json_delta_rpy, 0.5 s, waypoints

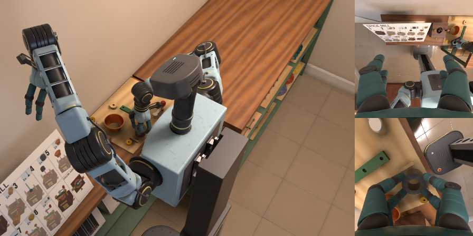R 335 -220 48, 0 0 -100, -86 50 0, 33, tips 19 -24 130, 19 25 131, -19 22 130, -19 -22 130. L 376 211 583, 0 0 -100, 0 -100 0, 112, tips 19 66 131, 19 -66 131, -19 -66 131, -19 66 131. Base. Camera -318 835 1572, 27 -59 -76, -85 -51 9

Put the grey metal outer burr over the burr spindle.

{"right": {"position": {"x": 2.0, "y": 4.2, "z": 117.6}, "rotation": {"roll": 0.0, "pitch": -0.1, "yaw": 0.0}, "grip": 0.16, "thumb": {"thumb_x": 0.0, "thumb_y": 16.5, "thumb_z": -5.5}, "index": {"index_x": 0.0, "index_y": -27.1, "index_z": -11.0}, "middle": {"middle_x": 0.0, "middle_y": -22.6, "middle_z": -9.5}, "ring": {"ring_x": 0.0, "ring_y": 23.1, "ring_z": -9.5}}, "left": {"position": {"x": -0.6, "y": 0.1, "z": 0.2}, "rotation": {"roll": -0.1, "pitch": 0.0, "yaw": 0.0}}}
